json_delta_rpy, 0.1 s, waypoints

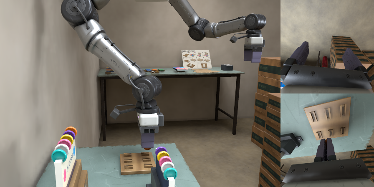R 10 -426 78, 0 0 -100, -18 98 0, 4. L 485 84 302, 0 0 -100, 0 100 0, 94. Base. Camera 50 -1130 387, -8 97 -21, 100 9 -1

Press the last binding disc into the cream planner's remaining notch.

{"right": {"position": {"x": 8.6, "y": -32.8, "z": 36.7}, "rotation": {"roll": 0.3, "pitch": -0.1, "yaw": -0.4}, "grip": 0.00}, "left": {"position": {"x": 0.1, "y": -0.5, "z": 0.1}}, "base": {"forward": 0.0, "left": -0.1, "turn_left": 0.0}}
